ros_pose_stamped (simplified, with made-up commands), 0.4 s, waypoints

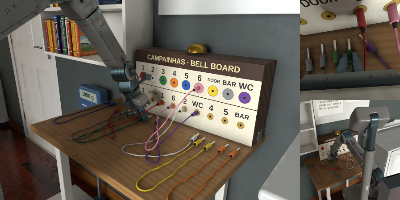R 693 182 16, 43 4 -90, 11 -99 0, 12. Camera 160 -542 394, 58 75 -32, 79 -61 1
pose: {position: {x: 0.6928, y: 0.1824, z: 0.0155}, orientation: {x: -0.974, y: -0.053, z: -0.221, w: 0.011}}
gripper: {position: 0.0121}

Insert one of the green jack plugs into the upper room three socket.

pose: {position: {x: 0.7093, y: 0.1552, z: 0.1713}, orientation: {x: -0.971, y: -0.087, z: -0.223, w: 0.021}}
gripper: {position: 0.0000}
